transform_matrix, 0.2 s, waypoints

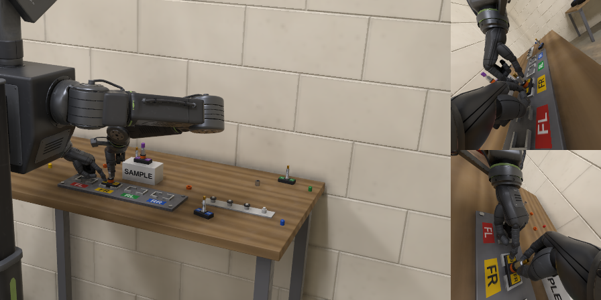R 403 -59 917, 0 0 -100, 74 67 0, 2, tips 11 29 105, 14 50 106, 5 38 59, -8 34 52, -18 34 47. L 390 16 876, 9 -20 -97, -41 88 -22, 0, tips 27 -65 79, 24 -92 102, 5 -34 54, -9 -32 49, -19 -31 46. Base. Camera -1048 -973 1567, 89 33 -31, 37 -93 5
right matrix: -0.672 0.740 0.002 0.403 0.740 0.672 -0.005 -0.059 -0.005 -0.002 -1.000 0.917; gripper: 0.002; thumb: 0.011 0.029 0.105; index: 0.014 0.050 0.106; middle: 0.005 0.038 0.059; ring: -0.008 0.034 0.052; little: -0.018 0.034 0.047
left matrix: -0.905 -0.415 0.092 0.390 -0.425 0.882 -0.203 0.016 0.003 -0.223 -0.975 0.876; gripper: 0.000; thumb: 0.027 -0.065 0.079; index: 0.024 -0.092 0.102; middle: 0.005 -0.034 0.054; ring: -0.009 -0.032 0.049; little: -0.019 -0.031 0.046
base: 0.000 0.000 0.000

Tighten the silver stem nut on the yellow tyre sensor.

right matrix: -0.672 0.741 0.002 0.403 0.741 0.672 -0.005 -0.059 -0.005 -0.002 -1.000 0.917; gripper: 0.000; thumb: 0.015 0.036 0.103; index: 0.014 0.044 0.103; middle: 0.005 0.038 0.058; ring: -0.009 0.034 0.051
left matrix: -0.905 -0.417 0.088 0.390 -0.426 0.885 -0.189 0.017 0.001 -0.208 -0.978 0.873; index: 0.023 -0.086 0.104; middle: 0.005 -0.033 0.054; little: -0.019 -0.031 0.045
